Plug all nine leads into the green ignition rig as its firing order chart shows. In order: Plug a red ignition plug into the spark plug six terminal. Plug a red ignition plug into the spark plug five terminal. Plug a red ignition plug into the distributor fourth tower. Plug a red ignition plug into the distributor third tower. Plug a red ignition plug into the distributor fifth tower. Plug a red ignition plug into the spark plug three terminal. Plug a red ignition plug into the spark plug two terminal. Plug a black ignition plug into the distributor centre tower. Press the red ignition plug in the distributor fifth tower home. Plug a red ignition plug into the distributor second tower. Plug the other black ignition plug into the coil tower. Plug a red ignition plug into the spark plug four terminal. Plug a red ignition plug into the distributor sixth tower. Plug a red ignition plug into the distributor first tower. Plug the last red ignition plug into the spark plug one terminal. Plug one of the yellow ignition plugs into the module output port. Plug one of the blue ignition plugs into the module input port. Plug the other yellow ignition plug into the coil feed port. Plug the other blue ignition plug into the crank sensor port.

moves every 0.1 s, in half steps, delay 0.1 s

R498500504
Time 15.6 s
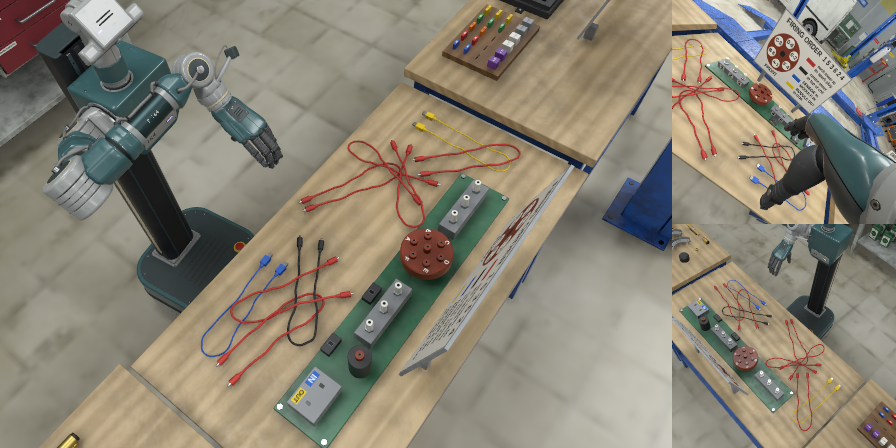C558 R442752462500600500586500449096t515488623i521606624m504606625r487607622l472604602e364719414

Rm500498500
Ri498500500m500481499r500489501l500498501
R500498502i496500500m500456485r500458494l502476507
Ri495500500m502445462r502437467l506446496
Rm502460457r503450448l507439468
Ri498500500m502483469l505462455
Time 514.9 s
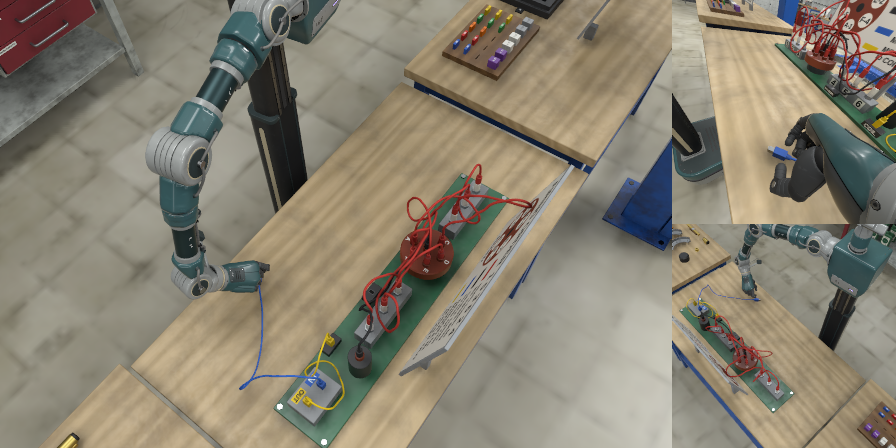C558 R427833425496592540599499512017t517525606i517569608m506543574r490540566l479539560e414715428

hold
hold
hold
R520518503504502502500
R536538504506502502500
R528542505
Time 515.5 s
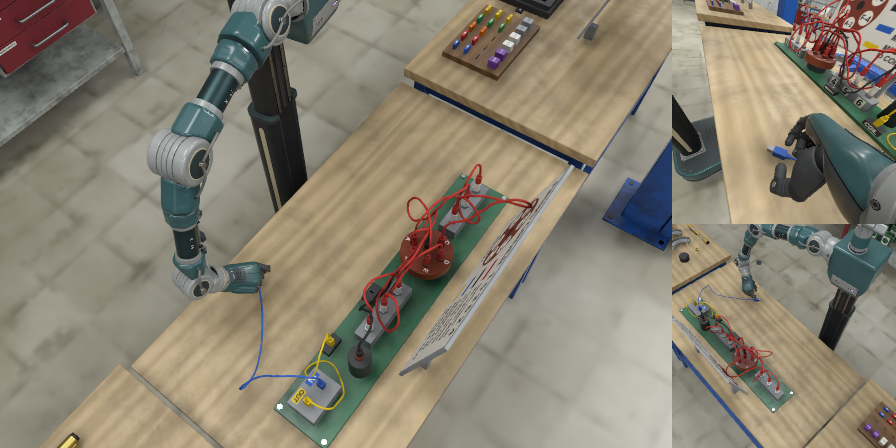C558 R428835425495591541599500511017t517525606i517569608m506543574r490540566l479539560e415717428

R510534504
R500524504
R500518504
R500510502500500500500
R500504502
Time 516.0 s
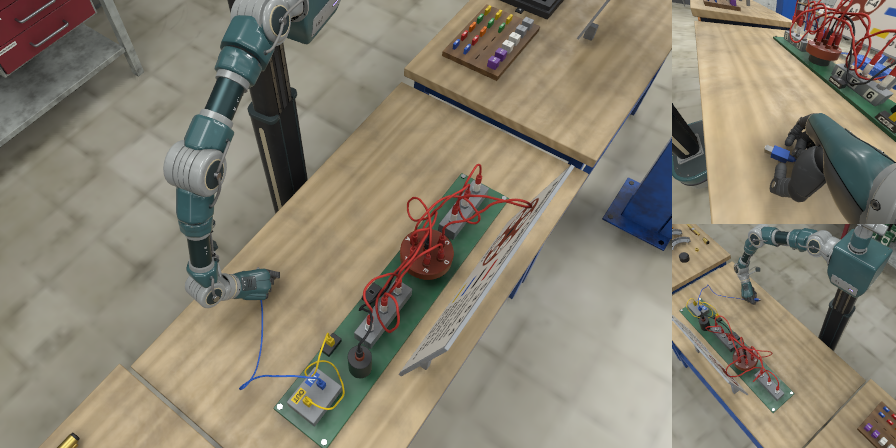C558 R432844425495590542599500511017t517525606i517569608m506543574r490540566l479539560e419727430

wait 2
R500498502
hold
Rt500503500i500497500
Rt500505500i500495500
Ri500495500
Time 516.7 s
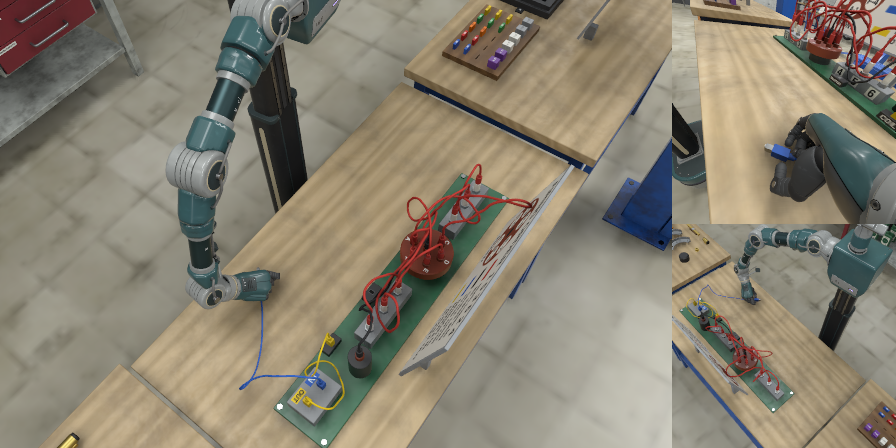C558 R432845425495590543599500511014t517526606i517568608m506543574r490540566l479539560e419728430

Ri501495500
Ri501495500
Rt501502500i501495500
Rt500503500i500495500
Rt500503500i500495500
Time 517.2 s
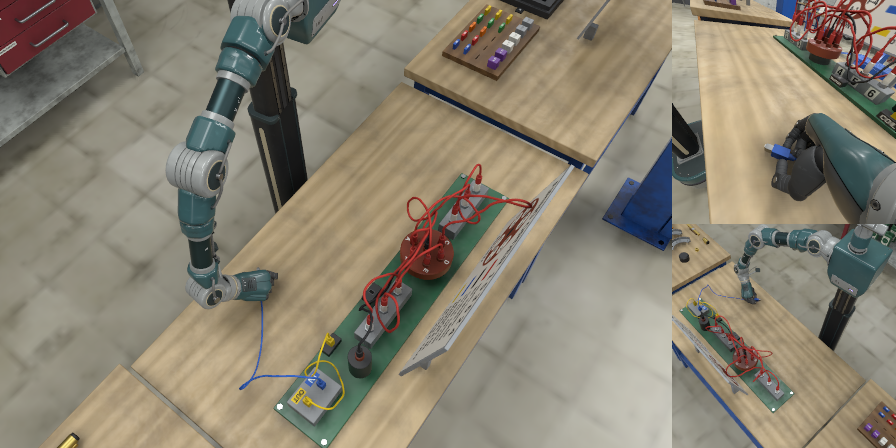C558 R432845425495590543599500511005t518531606i518559608m506543574r490540566l479539560e419728430

Rt500504500i500497500
Rt500505497i501494496m500500499r500500499l500500499
Rt502512494i503488492m500500497r500500497l501500497
Rt502517490i504483488
Rt502516491m500500497r500500497l501501497
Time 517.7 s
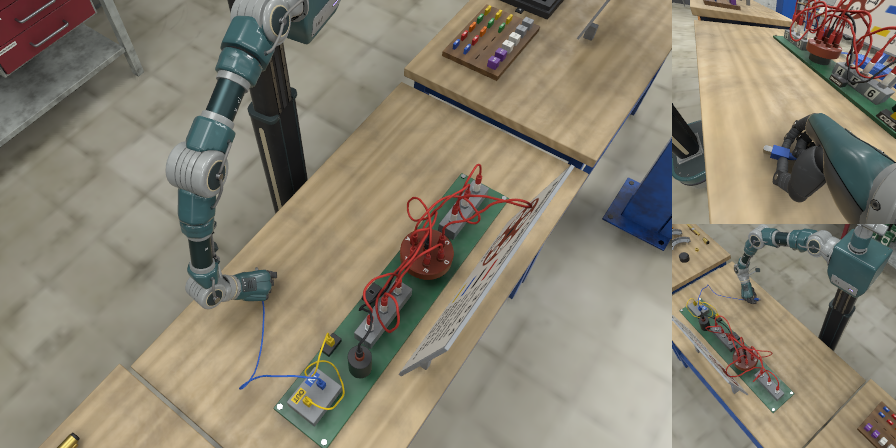C558 R432845425495590543599500511002t518533606i522557608m507543572r490540564l479539558e419728430

Rt502518490i500482488m500500497r500500497l501500497
Rm500500497l500500498
Rm500500497r500500497l500500498
Rm500500497l500500498
Rm500500497r500501497l500501498
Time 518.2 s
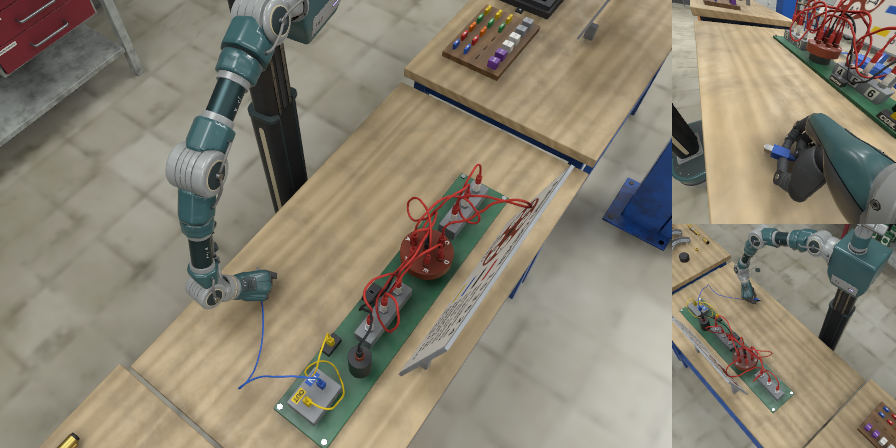C558 R432845425495590543599500511002t517534606i519558609m507543568r491540560l479539554e419728430

hold
Rm500500497r499501498l500501498
hold
hold
Rm500501499r500502499l500501499
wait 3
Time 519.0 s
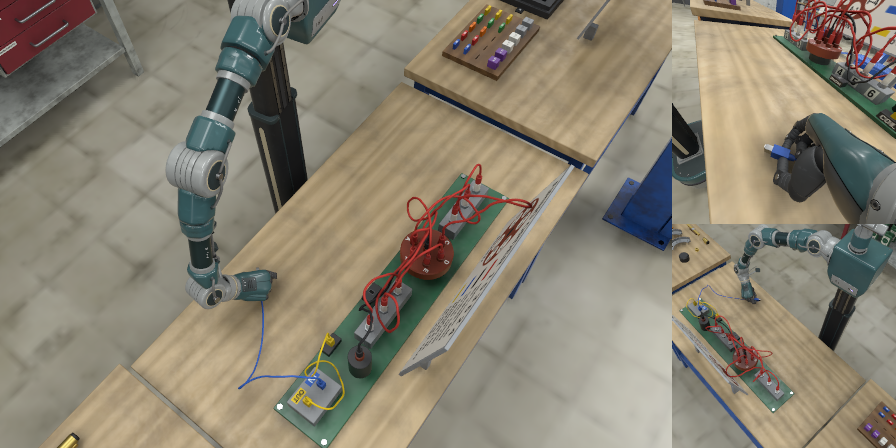C558 R432845425495590543599500511003t517534606i519558609m507544563r490543556l478542551e419728430

R502488504
R502474504
R500454504500500498500
R502436506500498496500
R514416509496494490500
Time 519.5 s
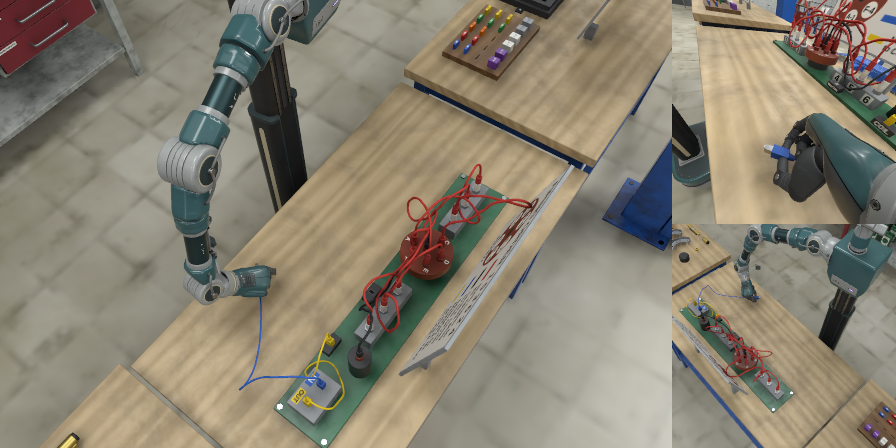C558 R432838425496590542599499511003t517534606i519558609m507544563r490543556l478542551e417722428

R525404511491490486500
R536406508485486483500
R544418508479484483500
R550438506475484481500
R552456504473486479500
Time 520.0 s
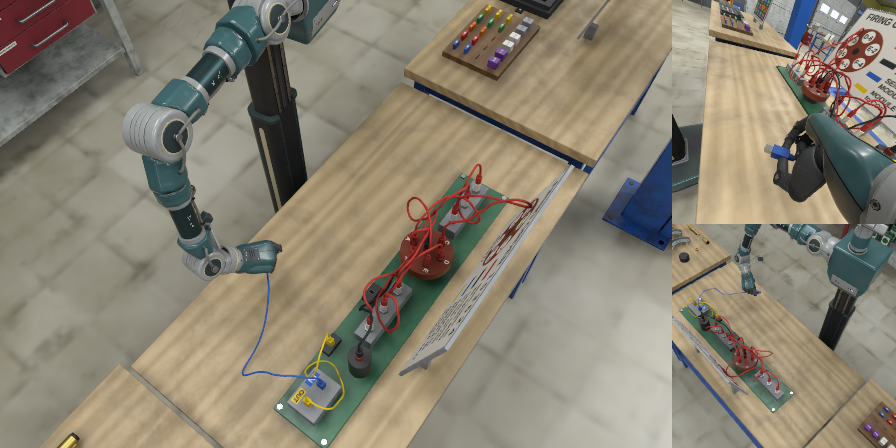C558 R443814426506596527596487526003t517534606i519558609m507544563r490543556l478542551e408694429

R556474501471486479500
R556486499469488481500
R554494499469488481500
R552496498469490479500
R554498497469490479500
